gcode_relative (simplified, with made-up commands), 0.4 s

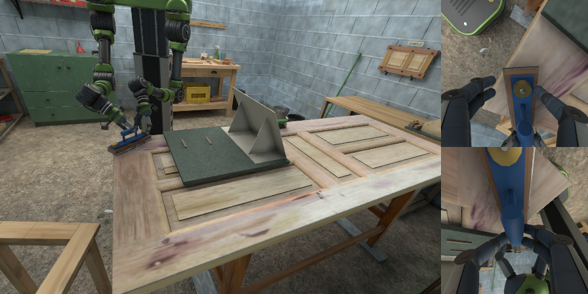R 567 79 888, -50 29 -82, -51 -86 0, 19, tips 0 -17 143, 12 20 146, -12 17 144. L 488 108 852, 14 -11 -98, 63 77 0, 62, tips 0 40 146, 12 -39 147, -12 -39 147. Base. Camera 1484 500 1373, -86 4 -51, -2 99 10

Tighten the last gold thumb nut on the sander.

T1 G91 G1 X0.0 Y0.0 Z0.0 A0.0 B0.0 C0.0 S4.3
T2 G91 G1 X7.7 Y8.3 Z1.1 A-0.1 B0.0 C2.7 S37.9
T2 M100 (thumb) 0.0 -6.3 -0.9
T2 M100 (index) 0.0 4.4 -0.4
T2 M100 (middle) 0.0 5.1 0.1
